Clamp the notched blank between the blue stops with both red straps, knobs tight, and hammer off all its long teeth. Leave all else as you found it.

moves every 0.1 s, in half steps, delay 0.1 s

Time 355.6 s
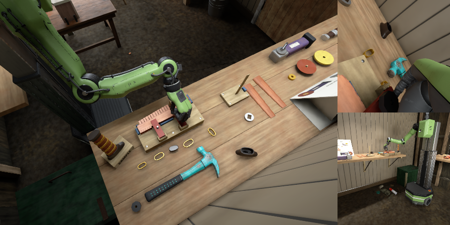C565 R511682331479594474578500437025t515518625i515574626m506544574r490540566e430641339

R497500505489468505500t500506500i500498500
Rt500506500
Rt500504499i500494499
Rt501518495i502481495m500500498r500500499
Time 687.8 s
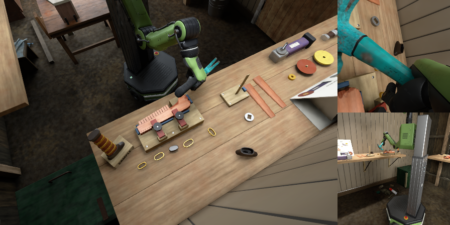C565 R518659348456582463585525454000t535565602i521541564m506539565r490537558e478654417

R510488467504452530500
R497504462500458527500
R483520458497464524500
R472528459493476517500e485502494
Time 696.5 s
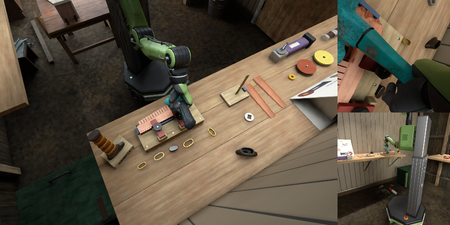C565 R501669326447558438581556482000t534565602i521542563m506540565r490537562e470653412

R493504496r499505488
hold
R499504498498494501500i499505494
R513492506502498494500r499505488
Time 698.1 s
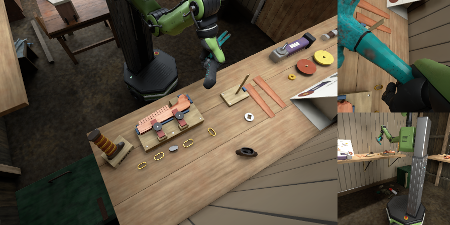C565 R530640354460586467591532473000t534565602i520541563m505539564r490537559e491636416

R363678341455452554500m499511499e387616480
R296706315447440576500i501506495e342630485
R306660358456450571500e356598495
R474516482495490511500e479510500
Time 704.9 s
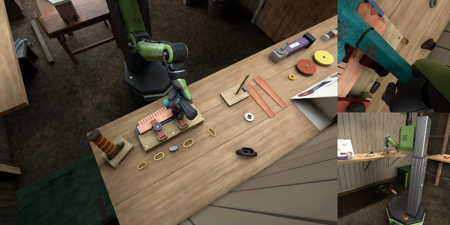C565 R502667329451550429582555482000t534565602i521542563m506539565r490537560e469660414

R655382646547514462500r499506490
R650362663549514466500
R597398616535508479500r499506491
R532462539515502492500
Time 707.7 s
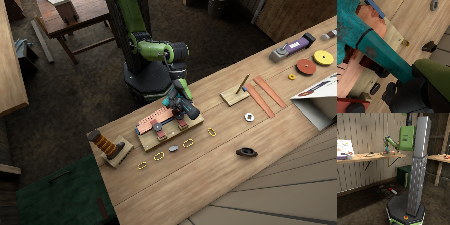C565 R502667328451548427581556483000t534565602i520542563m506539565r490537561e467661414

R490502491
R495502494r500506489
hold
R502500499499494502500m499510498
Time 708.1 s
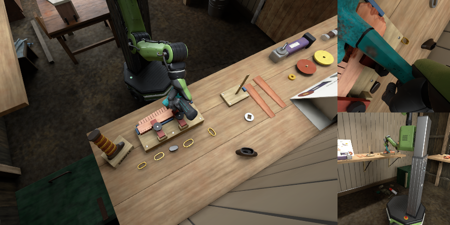C565 R502666328451549428581555482000t534565602i520542563m506539565r490537561e466661414

R553468541517502486500
R616428595536510469500r500506489
R655382646547514462500
R650364663547514466500r499506491
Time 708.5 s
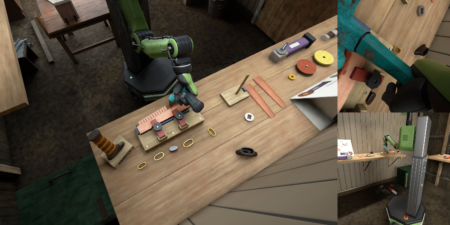C565 R516659340455566439587546485000t534565602i520542563m505539564r491537558e482652416

R598398614533508478500
R532464539515502492500
R441566424485490514500
R366640333456478535500
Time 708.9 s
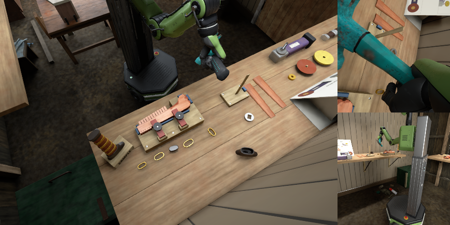C565 R530646357461578451592538487000t534565602i520541563m505539564r490537558e488647418

R309650306441470551500i501506495
R287616325436466560500m500511500
R364550404459476540500
R501494498496496499500r499505488
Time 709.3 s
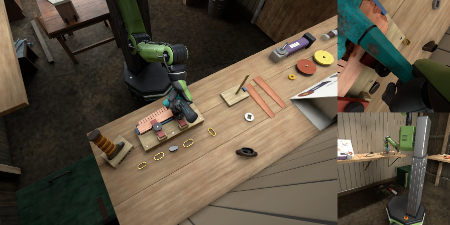C565 R502667328451549428581556484000t534565602i521542563m506539565r490537561e467661414

Rr499506490
Ri500505495
hold
Rr499506489
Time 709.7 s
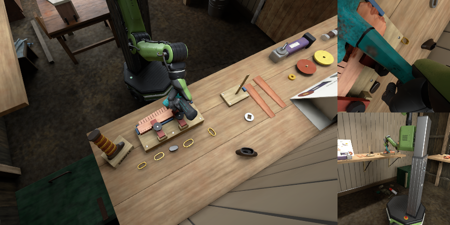C565 R501666328451549428581555482000t534565602i521542563m506539565r490537561e466661414

R503498497499494502500i499504494m500510498
R553468541517502486500r500506488
R616428595534510468500
R655384646547514462500
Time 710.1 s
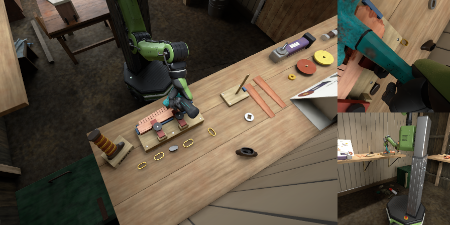C565 R507664332453557433585551483000t534565602i521542563m506539564r490537558e475656415

R652364665549514466500m499511499r499506491
R597398616535510479500
R532462539515502492500
R441564424485490514500r499506492
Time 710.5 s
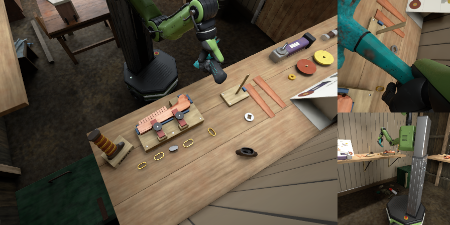C565 R532644359461579453592538487000t534565602i521541563m505539564r490537558e491644419

R366642333456478535500
R309652306441470551500
R287614325436466560500
R364550402459476540500i500506495r499507492
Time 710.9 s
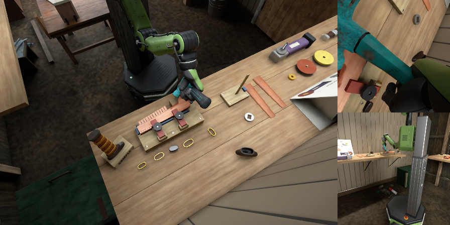C565 R502668327452548426581557484000t534565602i520542563m505539565r490537562e466661414

R501494498496496499500r499505488
Rr499506490
hold
Rr500506489
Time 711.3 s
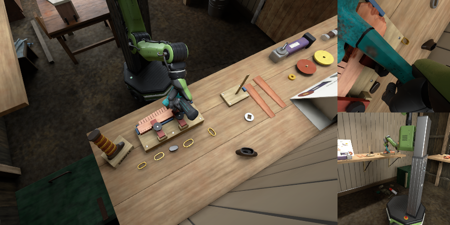C565 R501667328451549428581555482000t534565602i520542563m505539565r490537561e466661414

Ri500505494
R502498499499494502500r500506488
R553466541517504484500
R615422592536518463500
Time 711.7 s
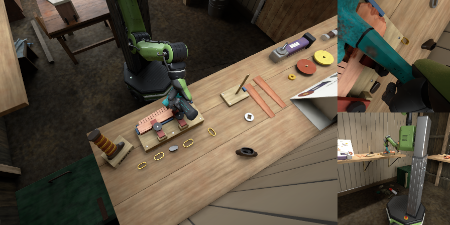C565 R502666329451550429582555482000t534565602i520542563m505539565r490537560e469659414

R652374642547526453500
R647354662548524458500
R595392615535516473500
R532460539515504490500
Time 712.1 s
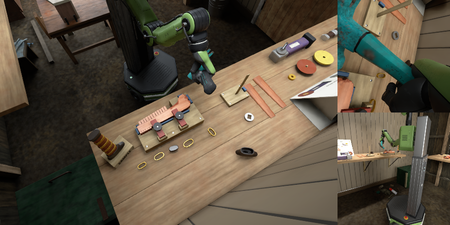C565 R529645356460580455592535481000t534565602i521542563m505539564r490537558e491643418

R443566425487488517500
R366644338459474540500r499506492
R308664308445466559500
R285634322440462568500
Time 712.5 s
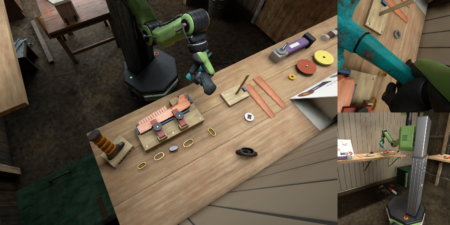C565 R512661337452563438586548482000t534565602i520542563m505539564r490537558e471658414

R377558409465476540500
R502496501498496499500r499504486
R491504489r499506489
hold
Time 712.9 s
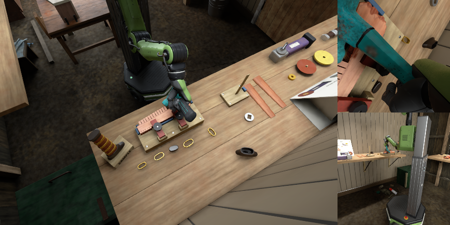C565 R501667327449550430581554480000t534565602i520542563m505539565r490537561e466660413

R493502494m500510498r500505488
hold
R497502495499492502500
R548472535514500487500e538484505
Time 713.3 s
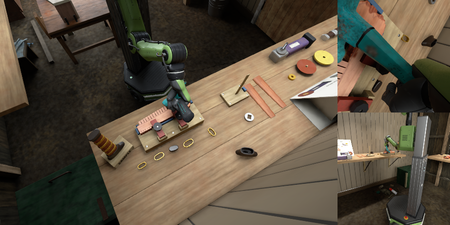C565 R500667327449550430582554479000t534565602i520542563m505539565r490537561e467660413

R615432590532508470500e589448516
R658382642543512460500r499506490e621414527
R659364669547512466500e627398535
R608390623536508477500i500505494e588414528
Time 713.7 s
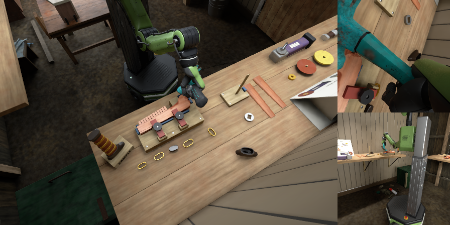C565 R518657343455570444589543483000t534565602i521542563m506539564r490537558e481653415

R542450548517502490500r499506491e535454515
R450554435488492513500e457532490
R372634341459480534500r499507492e383588474
R314656310443470552500e339606473
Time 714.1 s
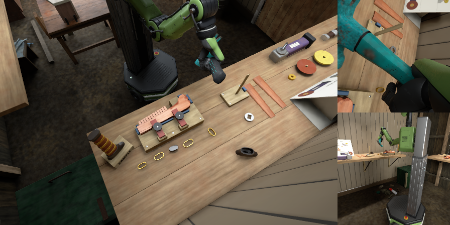C565 R524652349457573447590542485000t534565602i521541563m506539564r490537558e481653415

R289624323440466562500i500505495e326590482
R353562390457474546500m500511500e377548493
R501494502500498500500r499506486
Rr500506489
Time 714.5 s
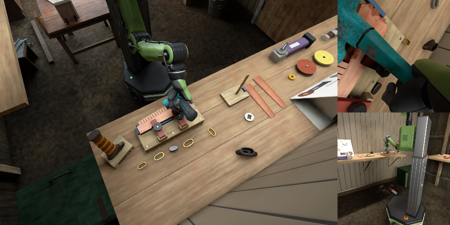C565 R502667328451549428581556482000t534565602i521542563m506539565r490537561e467661413

R490502491
R493502494
Rm499510498
R495504490r499506489
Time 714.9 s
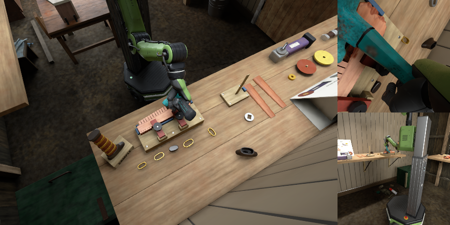C565 R501667328450549429581555481000t534565602i521542563m506539565r490537561e466661413

hold
Ri500504494r499505488
R494502492
hold
hold
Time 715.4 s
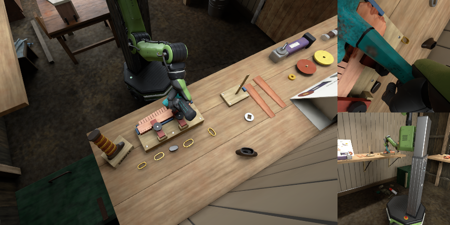C565 R501667328450549428582555481000t534565602i521542563m505539565r490537561e466661413

hold
hold
Rr500505488
hold
Rm500510498
hold
hold
hold
Rr500505488
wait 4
R560470545519502487500
R624432601542508471500r499505487
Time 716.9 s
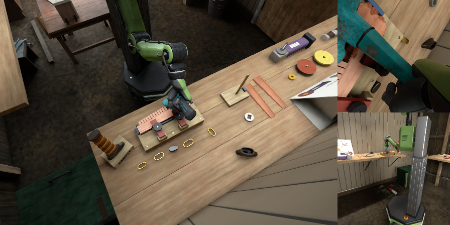C565 R501667328450550429582555481000t534565602i521542563m506539564r491536560e469659414

R661388647551510467500r499506490
R649372660549508475500
R595406611534504485500m499511500
R525470530512500495500
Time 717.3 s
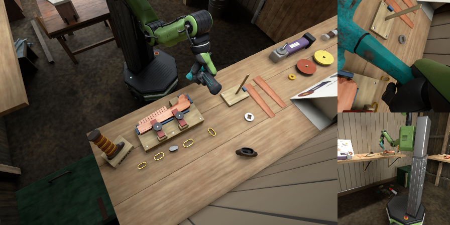C565 R528650353458576450590543489000t534565602i521541563m506538563r491536557e489646418

R432570411481492513500i499505495
R356640324454482530500r499507491
R303644304438474546500
R284600326434470556500m500512501r499507492
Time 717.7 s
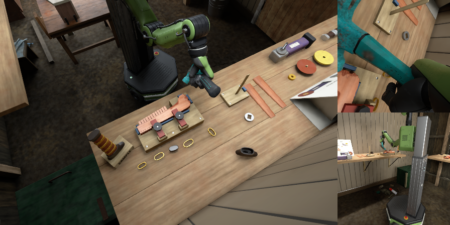C565 R511664335453560435584552487000t534565602i520541563m505538563r490536557e470659414

R377536414461480532500
R499496496496496501500
R493502489r499506490
Rm499511499
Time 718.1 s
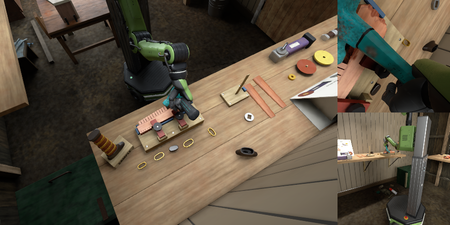C565 R502667328450550429581556482000t534565602i520542563m506539565r490537560e467660413

hold
hold
R559468547519500487500r499506489
R622430603540508472500
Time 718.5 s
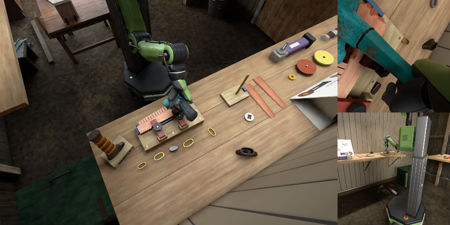C565 R502667328450551430581555482000t534565602i520542563m505539565r490537560e470659413

R659386649549510467500
R648374658549508475500m500511499
R593408608534504485500i500505494
R523474528512500495500
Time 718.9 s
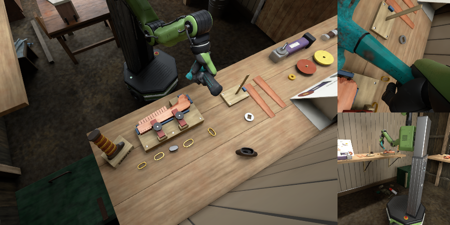C565 R531648357459578452590542491000t534565602i520542564m505539564r490537558e492643419

R430572411480492513500r500506491
R356638324452482530500
R303640305438474546500
R284598326434470556500
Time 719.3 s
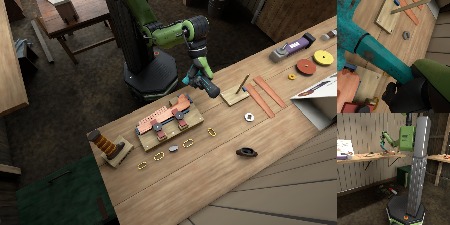C565 R511665335453559435584553487000t534565602i520542564m505539564r490537558e470659414

R377534414461480532500r499506492
R500496494496496501500i500504493m500510497r499505488 B500500499
R491502489r499506489
hold
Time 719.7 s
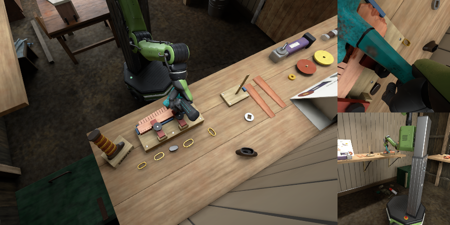C565 R502667327450550429581556483000t534565602i520542563m506539565r490537561e467660413

R495502494r499506489
R498502493497492503500
R506494502501494498500
R558454551511508476500e539486508
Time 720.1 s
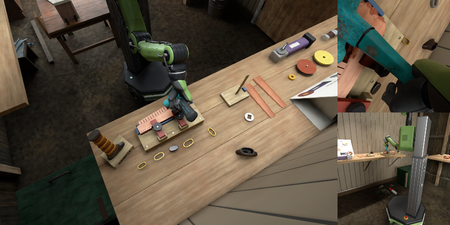C565 R502667327450550429581556482000t534565602i521542563m506539565r490537561e468661413

R616406609527522452500m499510498e582458518
R646362657536532440500r499506491e609430528
R634362668540530447500e609426532
R582402610529520465500e572442523
